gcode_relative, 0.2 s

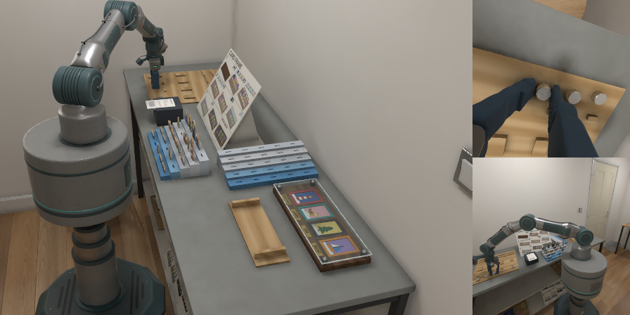R 258 723 20, -2 14 -99, -10 98 14, 29. Base. Camera 302 -1531 974, 13 84 -52, 99 -14 3

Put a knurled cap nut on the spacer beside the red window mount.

G91 G1 X0.0 Y0.0 Z0.0 A0.0 B0.0 C0.0 S20.8
